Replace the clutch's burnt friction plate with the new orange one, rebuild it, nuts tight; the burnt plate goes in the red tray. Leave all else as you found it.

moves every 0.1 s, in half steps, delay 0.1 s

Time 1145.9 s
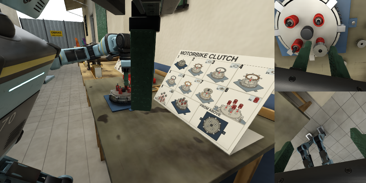C521 R501513266500600501486501401110e466494206 L487552418500600500485500599034e428516466

L500492500
L500480500
L507472509500492500500
L519470526500476500500e502482498
L533478549500464500500e498486500
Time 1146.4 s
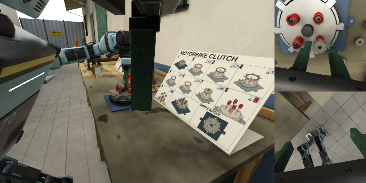C521 R501513266500600501486501401110e466494206 L487548419500600500483500599034e429515466

L547490572500462500500e498490500
L555506585500462500500
L557516589500460500500
L547538572500460500500
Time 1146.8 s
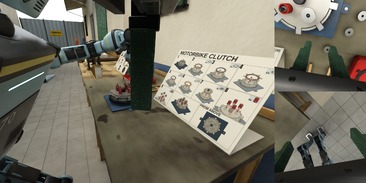C521 R501513266501600501486501401110e465494206 L496546433500600500457500590034e429513465

L531564547502462500500
L515572525502462500500
L505560510502460500500
L500536502502444498500
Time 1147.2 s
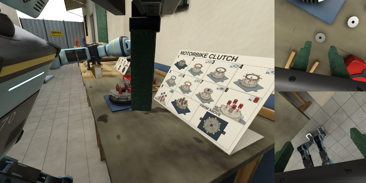C521 R501513266500600501486501401110e465494206 L503557444499600500433500574034e430517465

L500514498502416498500e496502502
L500502498500422500500e500498500
L500498500500460500500
L500500500500488500500
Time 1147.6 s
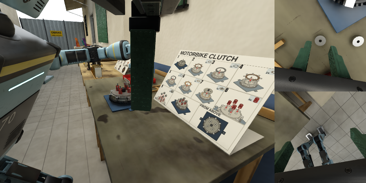C521 R501513266500600501486501401110e465494206 L503562445500600500405500532034e430519465

L500500500
hold
L500514500
L500538500
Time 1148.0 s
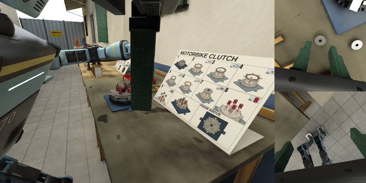C521 R501513266500600501486501401110e465494206 L503562445500600500404500527034e429519465

L498550500
L498546500
L500530500
L500516500
